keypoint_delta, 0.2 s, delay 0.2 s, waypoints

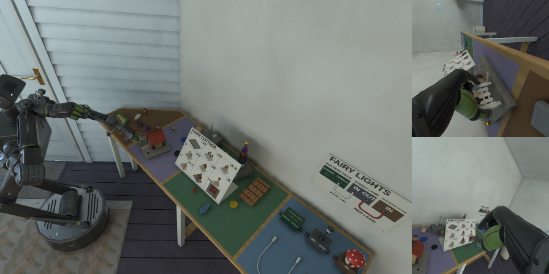R -529 762 882, 60 74 30, 79 -61 -7, 10, tips 15 29 125, 16 64 125, 6 43 74, -10 40 66, -21 40 59. L -394 1235 1211, 65 64 41, -53 -1 85, 45, tips 16 -6 124, 15 -87 126, 7 -45 63, -10 -43 56, -22 -42 51. Base. Camera 2102, 5 70 71, 100 -7 0

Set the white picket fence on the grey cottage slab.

R500500500504497500497503501t500500500i500500500m500500499r500500500l500500500 L503501500506500488492500513t501477498i501523498m500500500r500500500l500500500 B500500500
